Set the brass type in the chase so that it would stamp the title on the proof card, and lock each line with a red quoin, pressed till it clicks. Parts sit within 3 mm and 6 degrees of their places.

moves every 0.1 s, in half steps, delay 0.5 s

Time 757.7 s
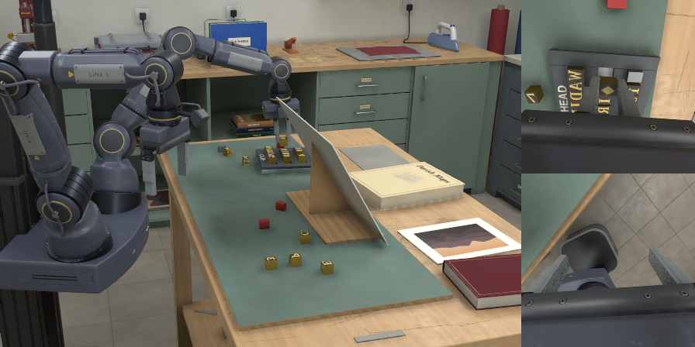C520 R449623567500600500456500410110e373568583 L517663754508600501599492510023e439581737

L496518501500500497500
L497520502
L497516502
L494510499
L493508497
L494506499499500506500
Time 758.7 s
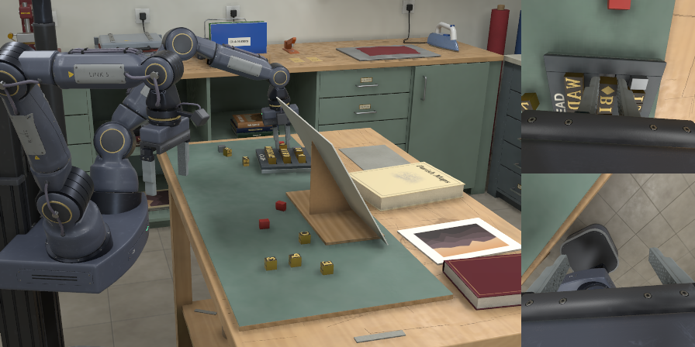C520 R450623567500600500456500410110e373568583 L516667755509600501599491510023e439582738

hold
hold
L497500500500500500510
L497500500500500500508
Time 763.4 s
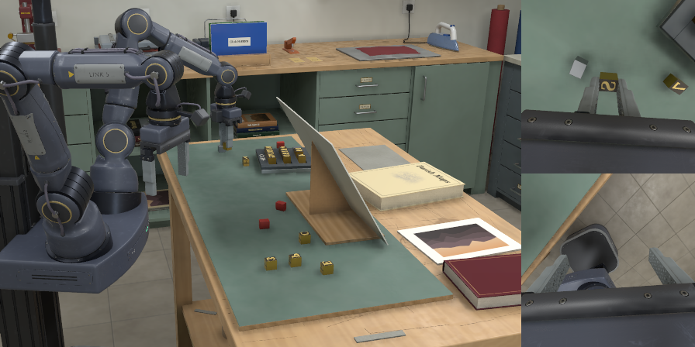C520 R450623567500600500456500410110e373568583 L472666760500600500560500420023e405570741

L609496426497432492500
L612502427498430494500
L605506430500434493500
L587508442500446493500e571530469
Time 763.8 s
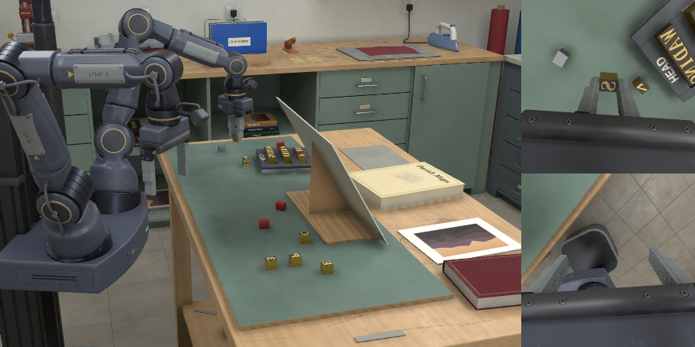C520 R449623567500600500456500410110e373568583 L482659753501600499577499436023e410570741

L562508460501462494500
L533512481500478497500
L511514492499490498500
L502514499
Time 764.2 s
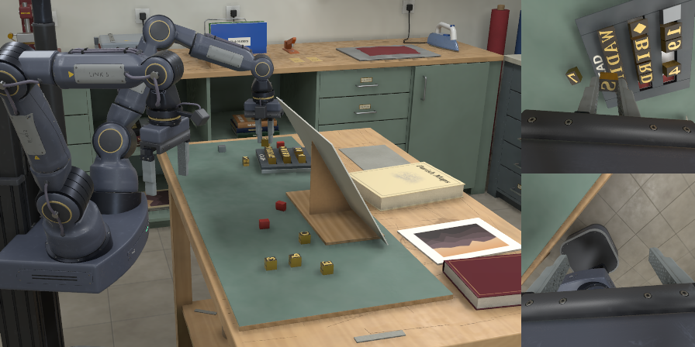C520 R450623567500600500456500410110e373568583 L505658737505600499598495480023e428575736

L498510501
hold
hold
hold
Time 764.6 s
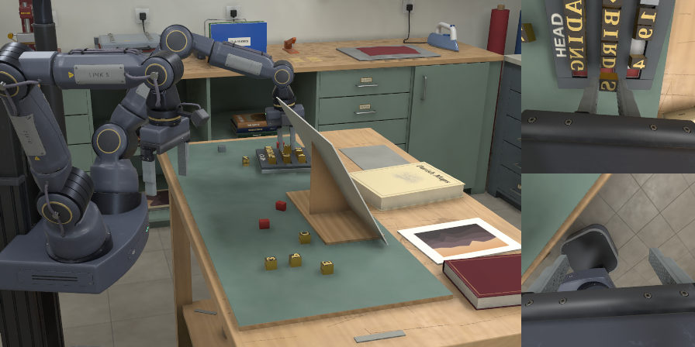C520 R450624567500600500456500410110e373569583 L519661728508600501599492509023e439580730

hold
hold
hold
L498498501
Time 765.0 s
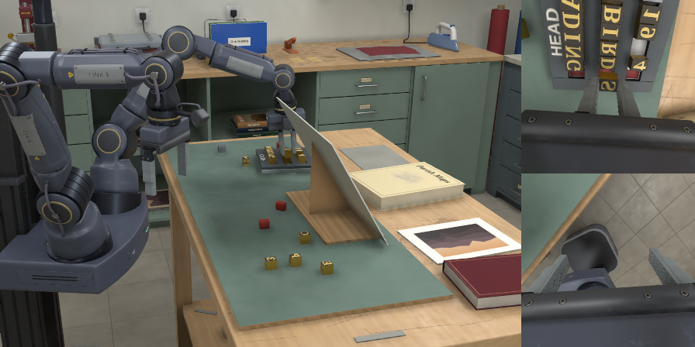C520 R449623567500600500456500410110e373569583 L519663728508600501599492510023e440580730

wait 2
L497510500
L497518500
L497522500
L497516502
L496512501
L493508500
L494506499500500503500
L498506504499500508500
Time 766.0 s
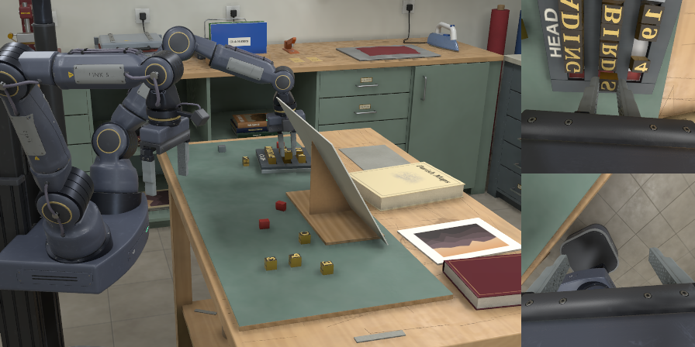C520 R450623567500600500456500410110e373569583 L519665728508600501599492510023e441581730

L498508511499500513500
L497506517498500511500
L496502518499500506500
L497500517500500503500
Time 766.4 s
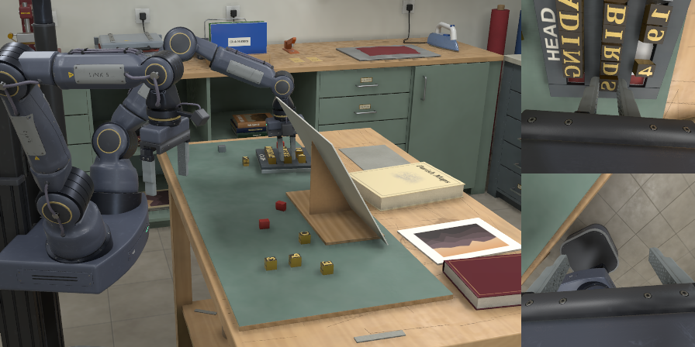C520 R450623567500600500456500410110e373569583 L519668728508600501599492510023e441581730

L497500512
hold
hold
L497500502500500500510
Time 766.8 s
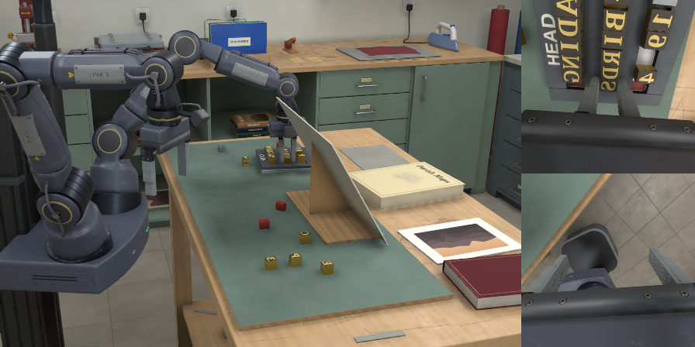C520 R450624567500600501456500410110e373569583 L519670730501600500599499510023e444584730

L497500502500500500508
hold
hold
hold
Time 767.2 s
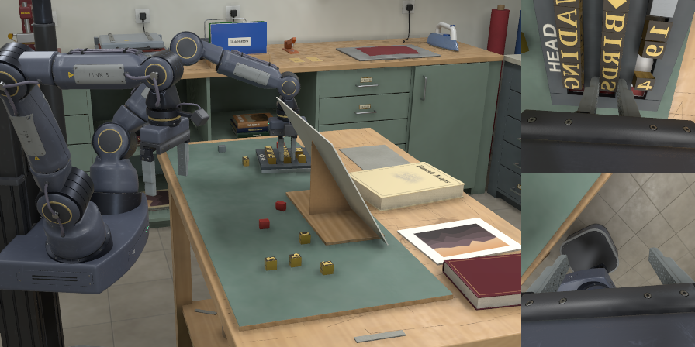C520 R449624567500600501456500410110e373569583 L519670731500600500600500510023e445584731

hold
L500492500
L500480500
L497466500500502500509
L493460500500506500500
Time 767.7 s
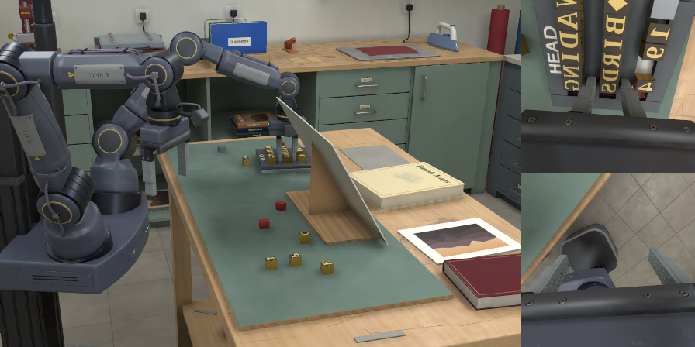C520 R450623567500600500456500410110e373569583 L519670732500600500600500510031e445584731

L480464502500524500500
L461478508500552500500
L441488513500576500500
L427494515500594500500
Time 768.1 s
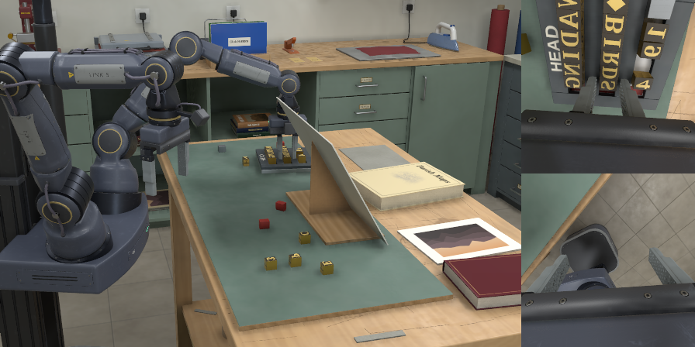C520 R450623567500600500456500410110e373569583 L519667732500600500600500510031e445584731

L420496516500604500500
L417498515500608500500
L420502516500606500500
L426504514500598500500
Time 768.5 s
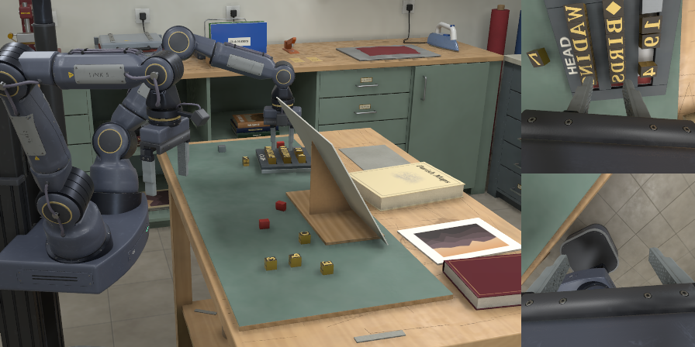C520 R450624567500600501456500410110e373569583 L513662733500600500599500484040e440581733

L442512512501576502500
L461520508501550502500
L481534504500524500500
L494546502500508500500
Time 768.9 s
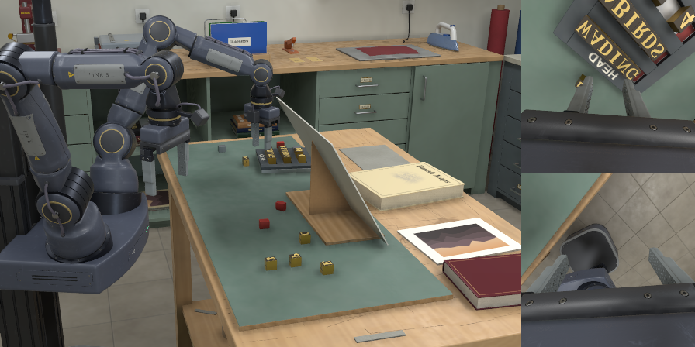C520 R449623567500600501456500410110e373569583 L497661736501600500562500422040e426575739

L497548500
L498534501
L498516501
hold
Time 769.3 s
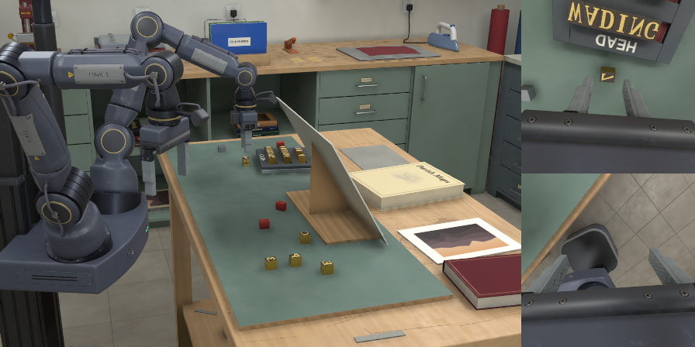C520 R449623567500600501456500410110e373569583 L487665739500600500519500402040e416572741

hold
hold
hold
L500500500500500500460
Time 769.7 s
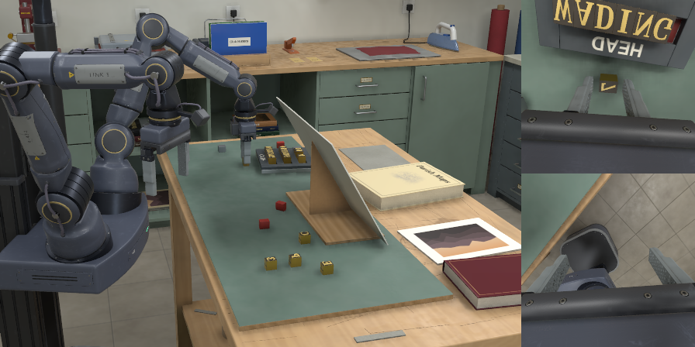C520 R450624567500600500456500410110e373569583 L487673739500600500518500402040e420574742

hold
hold
hold
hold
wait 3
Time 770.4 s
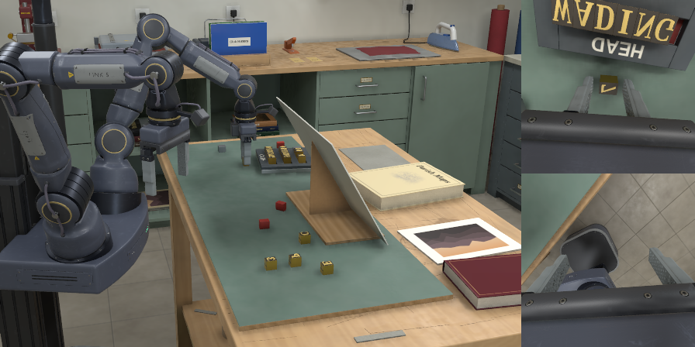C520 R450623567500600500456500410110e373569583 L487673739500600500518500402040e420574742

L497496500
L497486500
L497472500
L500452500
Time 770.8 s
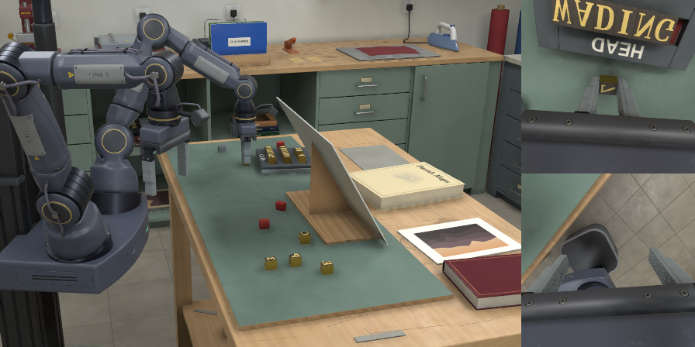C520 R450623567500600500456500410110e373569583 L487673739500600500518500402023e420574742

L503440500500496500500
L516444501499482498500
L533458501497466500500
L558476502496440498500
L581486503496416498500
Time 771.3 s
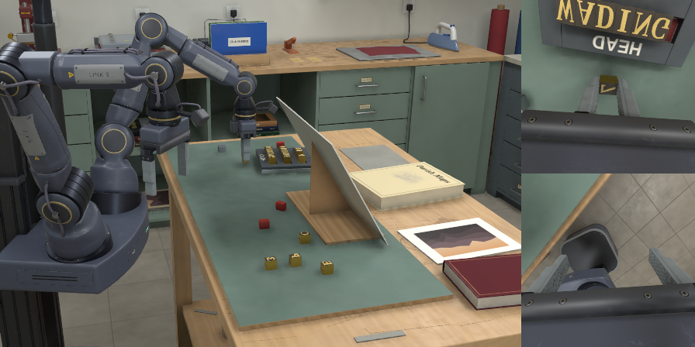C520 R450623567500600500456500410110e373569583 L487670739500600500518500402023e419573741

L597492504495402496500
L600496505496400495500
L602500505497396492500e577536484
L598502506499398491500
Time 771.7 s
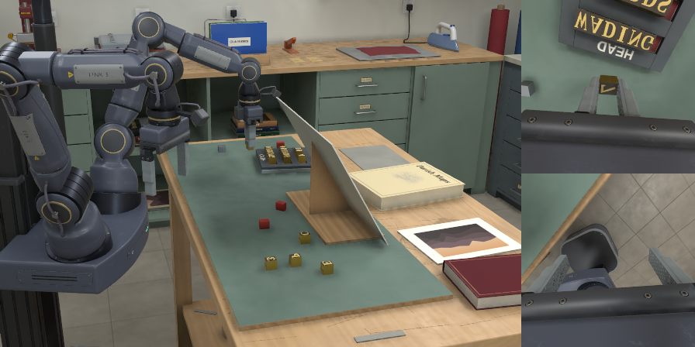C520 R449623567500600500456500410110e373569583 L492660739500600499535499406023e418573741

L585504508500412493500
L565506505501432494500
L538508502499458496500
L517512503500482497500
